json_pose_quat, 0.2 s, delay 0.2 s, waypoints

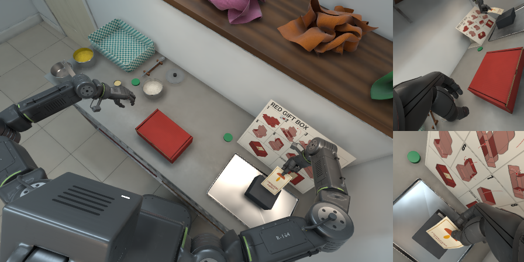R 433 -497 175, -71 27 -65, 60 -23 -76, 0, tips 13 34 104, 19 43 105, 6 42 104, -8 36 47, -18 35 43. L 512 251 211, 6 -7 -100, -63 77 -9, 26, tips 12 -20 105, 17 -59 106, 4 -59 105, -10 -59 102, -23 -61 92. Base. Camera 146 -116 967, 41 4 -91, 28 -96 8
{"right": {"position": [0.433, -0.497, 0.175], "rotation": [0.347, -0.747, -0.515, 0.239], "gripper": 0.000, "thumb": [0.013, 0.034, 0.104], "index": [0.019, 0.043, 0.105], "middle": [0.006, 0.042, 0.104], "ring": [-0.008, 0.036, 0.047], "little": [-0.018, 0.035, 0.043]}, "left": {"position": [0.512, 0.251, 0.211], "rotation": [0.016, -0.335, 0.941, -0.043], "gripper": 0.026, "thumb": [0.012, -0.020, 0.105], "index": [0.017, -0.059, 0.106], "middle": [0.004, -0.059, 0.105], "ring": [-0.010, -0.059, 0.102], "little": [-0.023, -0.061, 0.092]}, "base": [0.000, 0.000, 0.000]}

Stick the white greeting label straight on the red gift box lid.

{"right": {"position": [0.435, -0.487, 0.174], "rotation": [0.336, -0.729, -0.542, 0.248], "thumb": [0.015, 0.050, 0.097], "index": [0.019, 0.036, 0.102], "middle": [0.004, 0.038, 0.101], "ring": [-0.008, 0.034, 0.048], "little": [-0.018, 0.034, 0.044]}, "left": {"position": [0.512, 0.251, 0.210], "thumb": [0.012, -0.019, 0.104], "index": [0.017, -0.058, 0.105], "middle": [0.004, -0.058, 0.105], "ring": [-0.010, -0.060, 0.102], "little": [-0.023, -0.061, 0.091]}, "base": [0.000, -0.001, 0.001]}
